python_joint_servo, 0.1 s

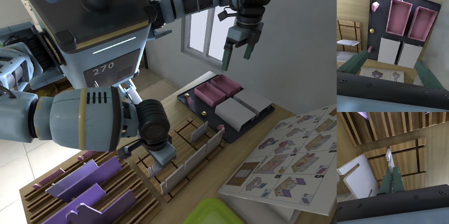R joints 138 24 -117 95 -76 69 155, 532 -113 828, 0 0 -100, -100 0 0, 4. L joints 143 55 -93 104 -75 100 -136, 495 292 999, 0 0 -100, 10 99 0, 110. Torso joints 336. Base. Camera 746 -237 1322, -53 43 -73, 66 75 -4
right.servo_j([2.408, 0.415, -2.049, 1.654, -1.329, 1.199, 2.705])
right.gripper.move(0.004)
left.servo_j([2.488, 0.951, -1.621, 1.808, -1.306, 1.753, -2.367])
left.gripper.move(0.110)
torso.move(0.336)
base.move(0.000, 0.000, 0.000)

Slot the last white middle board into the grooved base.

right.servo_j([2.399, 0.413, -2.053, 1.653, -1.337, 1.191, 2.707])
right.gripper.move(0.000)
